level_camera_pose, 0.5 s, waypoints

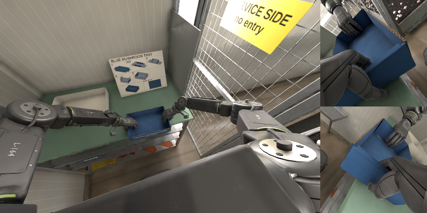R 54 680 363, -1 100 0, -98 -1 -20, 3, tips 14 37 100, 26 51 104, 3 54 103, -10 54 101, -23 55 92. L -193 685 302, -3 100 -1, -95 -3 -32, 36, tips 13 -7 105, 18 -54 106, 3 -56 105, -11 -60 102, -24 -52 92. Base. Camera 701, 0 81 58, 100 0 0
R514670341499600500402499480003t500500500i500500500m500500500r500500500l500500500 L452671325497600499405497468036t500500500i500500500m500500500r500500500l500500500 B500500500

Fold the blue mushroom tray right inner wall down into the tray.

R514671341500600500402500480000t503526484i491480490m500493497r500495499l501498500 L451673325496600499405495469032t500498500i500505499r500501500l500501499
